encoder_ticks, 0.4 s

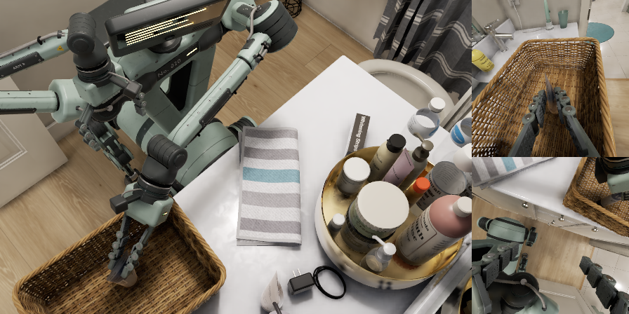R joints 22 124 44 130 149 -105 50, 230 -246 171, 21 -9 -97, 9 -99 11, 116. L joints 130 -16 -102 75 -61 30 18, 446 -417 120, 23 -76 -61, -96 -28 -1, 18. Torso joints 230. Camera 760 -420 1016, -33 32 -89, 69 72 1
2301,3459,2547,3525,3740,855,2621,116,3529,1870,891,2899,1354,2393,2256,18,230

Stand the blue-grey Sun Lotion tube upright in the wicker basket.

2301,3459,2547,3525,3740,855,2620,116,3529,1868,892,2896,1356,2401,2253,42,230
